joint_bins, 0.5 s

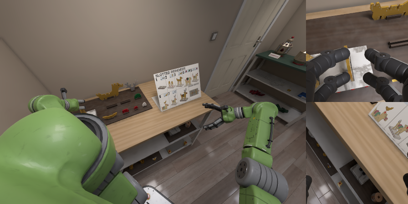R joints 1 31 43 30 101 -132 32, 623 -13 141, -9 78 -62, 89 34 29, 126, tips 18 -74 147, 18 74 147, -18 74 147, -18 -74 147. L joints 84 -26 85 71 60 -113 99, 234 670 193, 46 51 -73, 73 -68 -2, 18, tips 19 17 147, 18 -17 147, -18 -17 146, -18 17 146. Torso joints 679. Base. Head 33 45. Camera 102 45 678, 59 38 -71, 54 -84 0

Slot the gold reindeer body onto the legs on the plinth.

128 128 128 128 128 128 128 255 128 128 128 128 128 128 128 128 128 128 128 128 131 184 117 84 178 88 112 37 128 128 128 128 128 128 128 128 128 128 128 128 128 128 128 128 128 128
